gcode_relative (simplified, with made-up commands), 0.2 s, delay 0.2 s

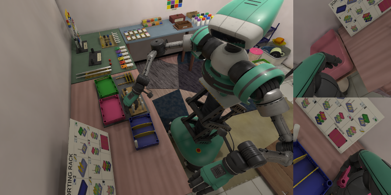R 593 -75 145, 1 0 -100, 97 23 1, 24, tips 15 20 124, 15 73 125, 6 43 74, -10 40 66, -21 39 59. L 426 418 236, 0 -1 -100, -100 1 0, 96, tips 15 12 123, 21 -106 124, 4 -106 125, -13 -107 122, -28 -104 102. Base. Camera 668 486 907, -20 -62 -76, -94 35 -4

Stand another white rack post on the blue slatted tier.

T1 G91 G1 X-7.2 Y-47.3 Z-0.2 A-0.5 B0.1 C1.2 S23.3
